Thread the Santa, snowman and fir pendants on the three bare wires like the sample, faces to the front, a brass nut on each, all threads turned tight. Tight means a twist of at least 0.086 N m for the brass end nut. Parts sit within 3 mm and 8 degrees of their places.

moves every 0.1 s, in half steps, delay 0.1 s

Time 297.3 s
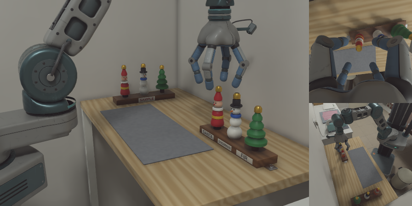C517 R543547461500600500452500412097t500441658i557500658m500557658r443500658e477476431

R478488470500406500500i521500500m500521500r479500500e483480463
R478490470498404500500t500488499i513500499m500513499r487500499
R480490470498404500500
R479492474500404500500
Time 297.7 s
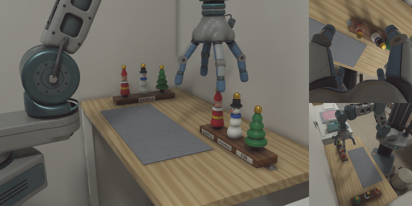C517 R538544454501600500516500401160t500409658i590500658m500590658r410500658e472471424

R482492476500404502500
R483492473499404502500
R482494476498404500500
R482494476500406500500
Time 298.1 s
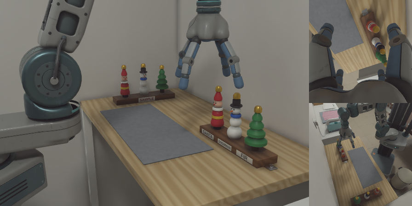C517 R534542448500600500576500435160t500406657i593500658m500594657r407500657e468469418

R482494476500406500500
R482494476500404502500e491494465
R482494476499404502500e491496463
R481494472498406500500
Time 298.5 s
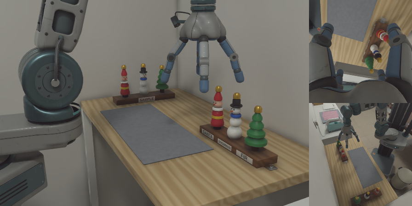C517 R530541443500600500600500500160t500406657i593500658m500594657r407500657e465467412

R479494472500406500500
R479492472500406500500
R478492468500408500500
R475494465498410500500
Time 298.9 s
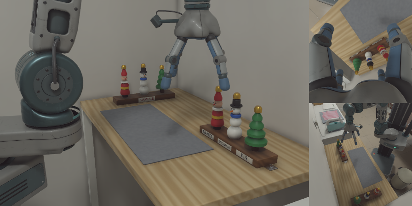C517 R525540437501600500577499564160t500406657i593500658m500594657r407500657e461466404

R477494466498428500500
R481496474500460502500
R488498484500486502500
R494498493
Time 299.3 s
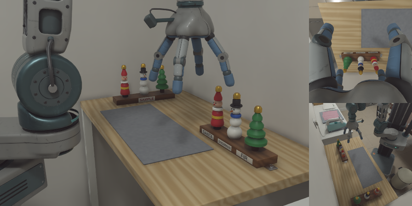C517 R521539431500600500537500593160t500406657i593500658m500594657r407500657e457465398

hold
hold
hold
hold
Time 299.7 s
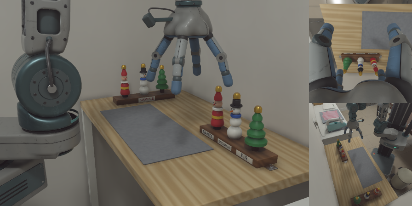C517 R520539430500600500536500593160t500406657i593500658m500594657r407500657e456465397

hold
hold
hold
hold
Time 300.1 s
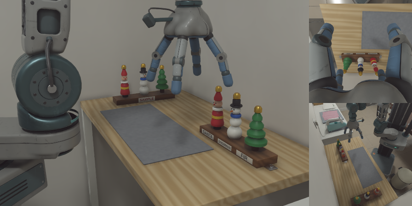C517 R520539430500600500536500593160t500406657i593500658m500594657r407500657e456465397

hold
hold
hold
hold
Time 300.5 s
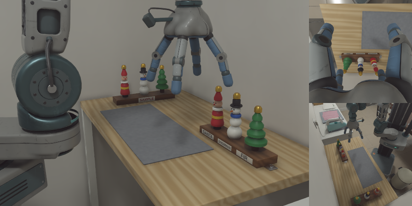C517 R520539430500600500536500593160t500406657i593500658m500594657r407500657e456465397

done
